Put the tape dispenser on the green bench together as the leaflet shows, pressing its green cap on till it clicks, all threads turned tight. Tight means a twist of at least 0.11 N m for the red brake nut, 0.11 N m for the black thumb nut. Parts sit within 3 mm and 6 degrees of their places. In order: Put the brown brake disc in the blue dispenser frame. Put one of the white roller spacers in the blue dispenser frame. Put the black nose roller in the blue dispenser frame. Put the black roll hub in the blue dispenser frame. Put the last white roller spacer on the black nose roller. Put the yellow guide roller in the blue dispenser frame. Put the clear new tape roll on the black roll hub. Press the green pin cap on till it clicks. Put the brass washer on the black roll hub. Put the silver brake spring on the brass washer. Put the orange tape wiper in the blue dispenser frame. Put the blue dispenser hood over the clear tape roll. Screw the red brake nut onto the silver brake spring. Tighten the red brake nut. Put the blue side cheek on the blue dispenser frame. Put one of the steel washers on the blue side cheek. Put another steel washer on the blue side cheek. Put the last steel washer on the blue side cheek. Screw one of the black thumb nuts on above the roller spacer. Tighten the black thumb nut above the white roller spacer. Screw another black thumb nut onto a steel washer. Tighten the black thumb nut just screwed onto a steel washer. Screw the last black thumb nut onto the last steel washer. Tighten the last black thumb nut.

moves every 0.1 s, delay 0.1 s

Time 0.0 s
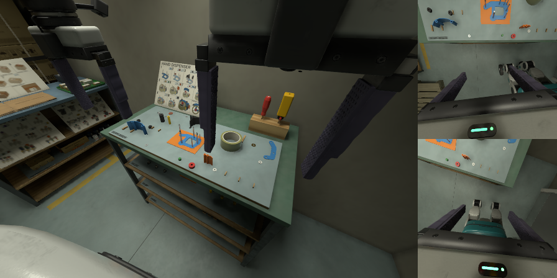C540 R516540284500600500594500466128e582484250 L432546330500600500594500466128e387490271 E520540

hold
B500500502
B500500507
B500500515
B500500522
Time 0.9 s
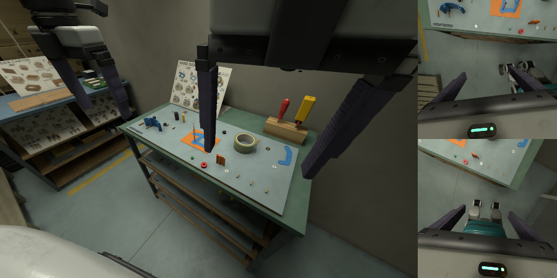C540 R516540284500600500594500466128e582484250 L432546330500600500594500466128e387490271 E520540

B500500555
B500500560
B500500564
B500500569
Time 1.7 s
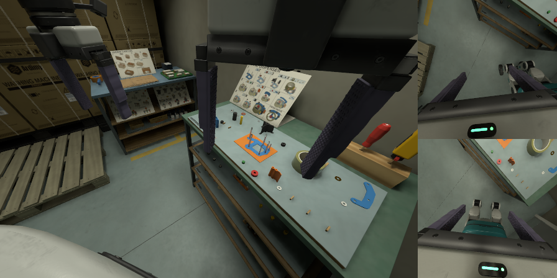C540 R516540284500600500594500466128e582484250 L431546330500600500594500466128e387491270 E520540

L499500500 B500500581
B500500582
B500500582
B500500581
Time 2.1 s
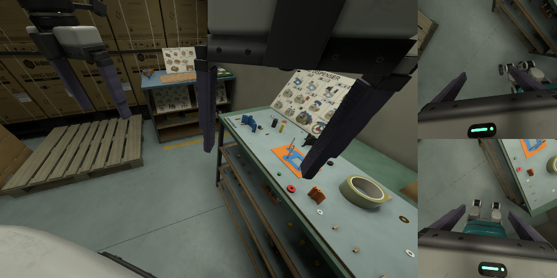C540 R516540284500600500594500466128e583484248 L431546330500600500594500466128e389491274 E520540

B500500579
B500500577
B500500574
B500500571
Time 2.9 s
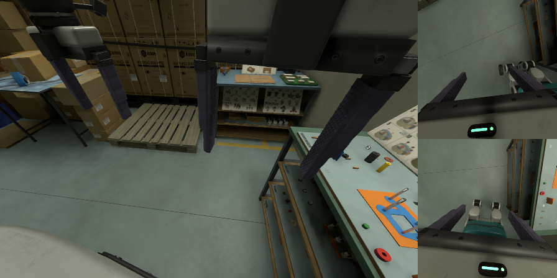C540 R516540284500600500594500466128e582484250 L431546330500600500594500466128e387491270 E520540

B500500546
B500500539
B500500533
L501500500 B500500526
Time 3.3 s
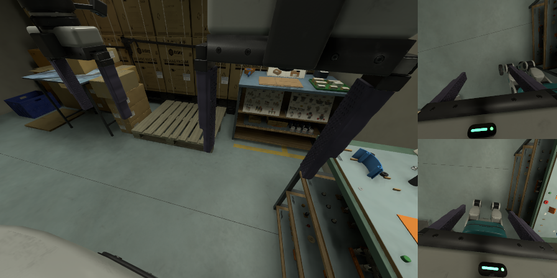C540 R516540284500600500594500466128e583484249 L431546330500600500594500466128e388491272 E520540

R501500500 B500500519
B500500512
L501500500 B501500506
B508500508
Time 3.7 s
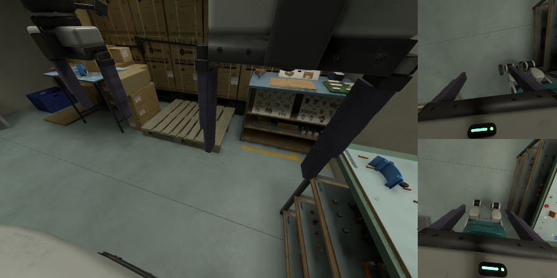C540 R516540284500600500594500466128e582484250 L432546330500600500594500466128e387491271 E520540

B520500519
L500501502 B534501533
B546502544
L499501502 B554503552
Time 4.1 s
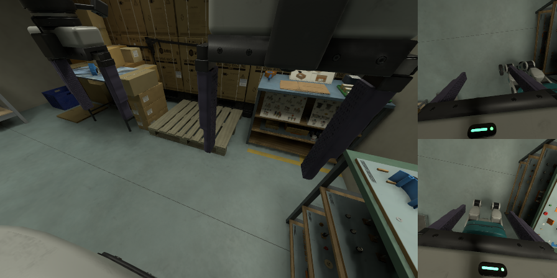C540 R516540284500600500594500466128e582484251 L432546330500600500594500466128e387491271 E520540

B558503556
R499500500 L499500500 B558503557
R499500500 B554503553
B547502546
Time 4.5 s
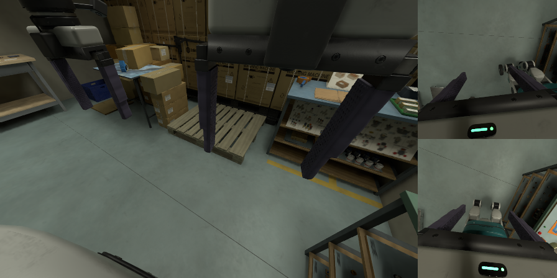C541 R516540284500600500594500466128e582484245 L431546330500600500594500466128e387491270 E520540

B536501536
B524501524
L500499498 B510500510
R500499498 L501499499 B501500499
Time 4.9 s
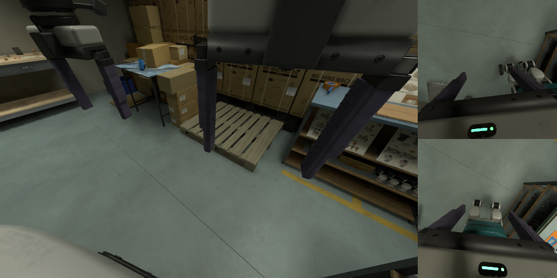C541 R516540284500600499594500466128e582484250 L431546330500600500594500466128e387490270 E520540

B500500492
B503500486
B506500481
L500501501 B507500475
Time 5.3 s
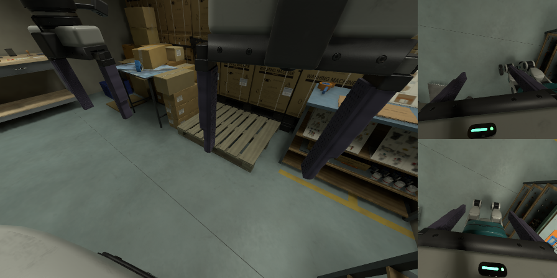C540 R516539284500600500594500466128e582484250 L432546330500600500594500466128e387490271 E520540

L500500500 B509500470
R501500499 L501500500 B510499464
B511499459
B512500454
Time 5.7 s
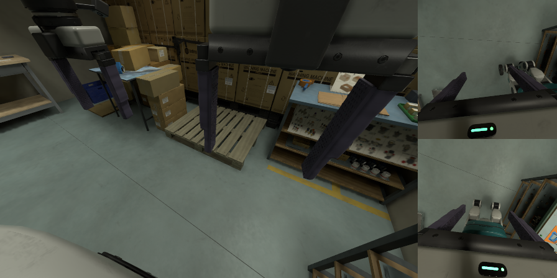C540 R516540284500600500594500466128e582484251 L432546330500600500594500466128e386490268 E520540

B513500450
B515499445
B516499441
B517499437
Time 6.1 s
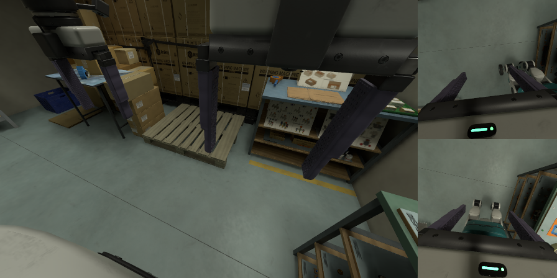C540 R516540284500600500594500466128e583484250 L432546330500600500594500466128e387490271 E520540

L501500500 B517499433
B518499430
R501500500 B519499427
B520498424
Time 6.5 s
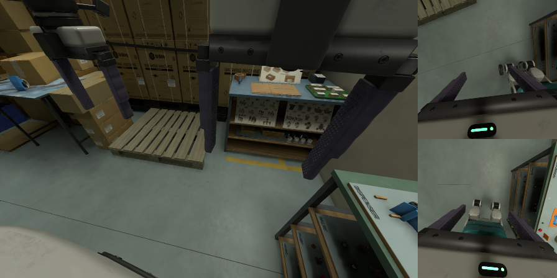C540 R516539284500600500594500466128e583484250 L432546330500600500594500466128e388490271 E520540

B521498422
B521499420
B521499418
B522498417
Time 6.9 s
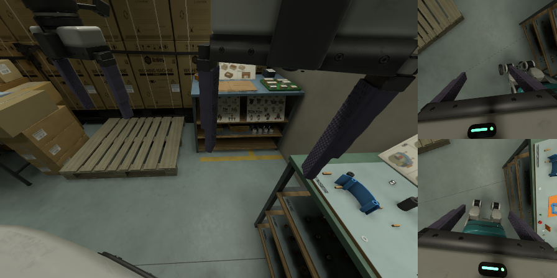C540 R516540284500600500594500466128e583484250 L432546330500600500594500466128e388490271 E520540

B522498417
B522498417
L500500500 B522498416
B522498417
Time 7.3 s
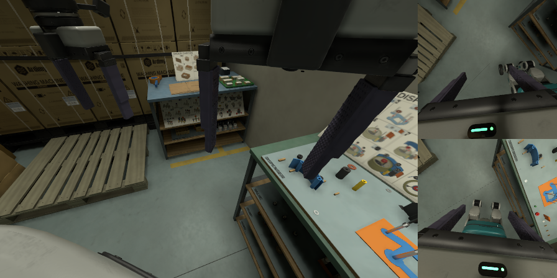C540 R516540284500600500594500466128e583484250 L432546330500600500594500466128e388490271 E520540

B521499418
B521499419
B521498421
B520498423
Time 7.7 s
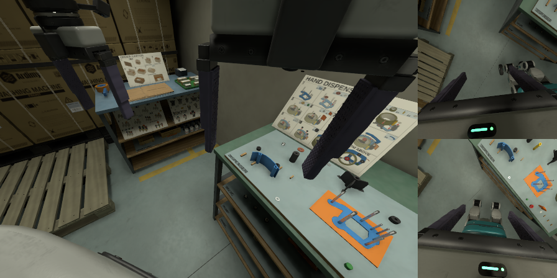C540 R516540284500600500594500466128e583484250 L432546330500600500594500466128e388490271 E520540

B519499425
B519499428
B518499431
B517499435
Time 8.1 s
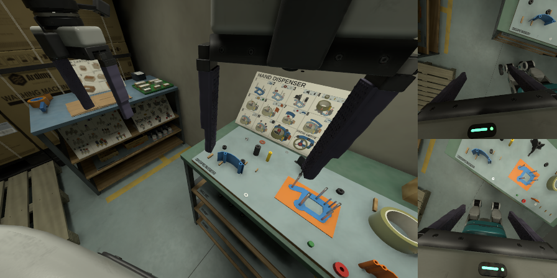C540 R516540284500600500594500466128e581484252 L432546330500600500594500466128e386490267 E520540

B516499439
B515499443
B514499447
B513500451
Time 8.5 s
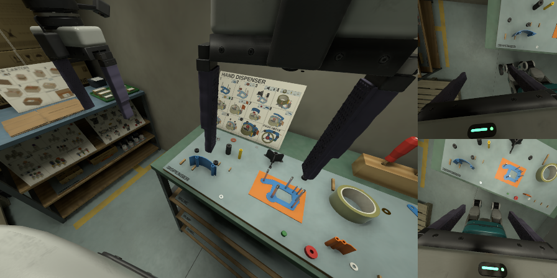C540 R516540284500600500594500466128e583484250 L432546330500600500594500466128e388490271 E520540

L499500499 B512500456
R499500500 B510500461
B509500467
B507500472
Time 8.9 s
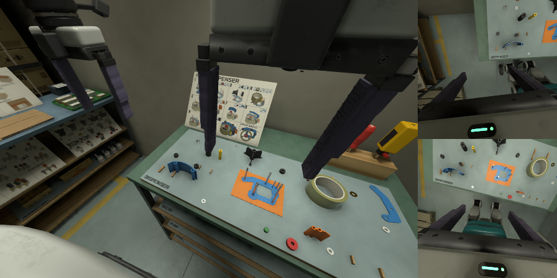C540 R516540284500600500594500466128e582484250 L432546330500600500594500466128e387490271 E520540

B506499478
B504500484
L499499499 B503500489
R499500500
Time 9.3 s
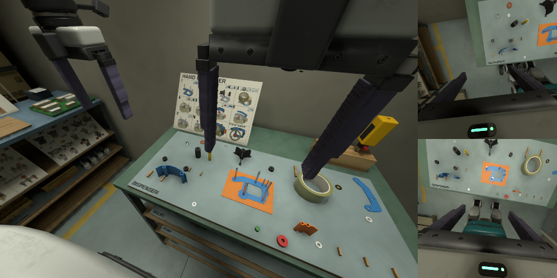C540 R516540284500600500594500466128e582484250 L432546330500600500594500466128e387490271 E520540

R499500500 L499500500
hold
hold
hold
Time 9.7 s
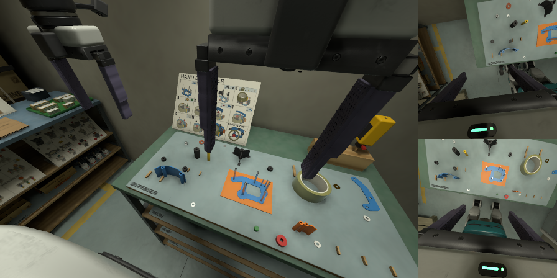C540 R516540284500600500594500466128e582484250 L432546330500600500594500466128e387490271 E520540

hold
E489504
E469513
E451520
E449521
